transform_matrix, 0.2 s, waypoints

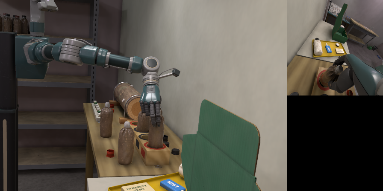R 545 -673 159, 16 -6 -99, -33 -94 0, 45, tips 14 17 124, 23 77 125, 7 77 125, -10 43 56, -22 42 51. Base. Camera 201 -1799 489, 24 95 -20, 97 -23 7
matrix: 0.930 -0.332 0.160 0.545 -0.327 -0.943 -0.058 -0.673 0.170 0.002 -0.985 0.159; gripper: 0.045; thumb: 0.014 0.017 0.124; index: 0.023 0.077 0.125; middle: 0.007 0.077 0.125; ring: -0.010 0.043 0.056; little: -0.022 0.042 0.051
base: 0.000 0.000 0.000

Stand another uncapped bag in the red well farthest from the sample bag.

matrix: 0.930 -0.331 0.160 0.545 -0.326 -0.944 -0.057 -0.674 0.170 0.001 -0.985 0.136; gripper: 0.031; thumb: 0.015 0.031 0.122; index: 0.023 0.070 0.125; middle: 0.006 0.070 0.123; little: -0.021 0.041 0.052
